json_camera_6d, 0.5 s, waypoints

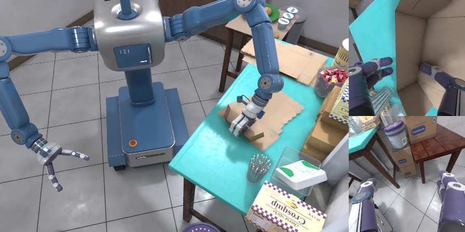R -398 221 1035, 75 66 7, -62 74 -27, 126, tips 0 -75 146, 12 74 147, -12 74 147. L 262 66 1075, -37 78 50, 69 -13 71, 53, tips 0 35 134, 12 -35 136, -12 -35 136. Camera 1618, -2 -62 -78
{"right": {"position": [-0.398, 0.221, 1.035], "rotation": [0.232, -0.157, -0.960, -0.618, 0.738, -0.270], "gripper": 0.126, "thumb": [0.000, -0.075, 0.146], "index": [0.012, 0.074, 0.147], "middle": [-0.012, 0.074, 0.147]}, "left": {"position": [0.262, 0.066, 1.075], "rotation": [-0.619, -0.607, 0.498, 0.694, -0.127, 0.708], "gripper": 0.053, "thumb": [0.000, 0.035, 0.134], "index": [0.012, -0.035, 0.136], "middle": [-0.012, -0.035, 0.136]}}

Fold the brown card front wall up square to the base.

{"right": {"position": [-0.398, 0.221, 1.035], "rotation": [0.231, -0.160, -0.960, -0.617, 0.739, -0.271], "gripper": 0.126, "thumb": [0.000, -0.075, 0.146], "index": [0.012, 0.074, 0.147], "middle": [-0.012, 0.074, 0.147]}, "left": {"position": [0.272, 0.072, 1.095], "rotation": [-0.613, -0.610, 0.503, 0.760, -0.279, 0.588], "gripper": 0.044, "thumb": [0.000, 0.031, 0.130], "index": [0.012, -0.029, 0.131], "middle": [-0.012, -0.029, 0.131]}}
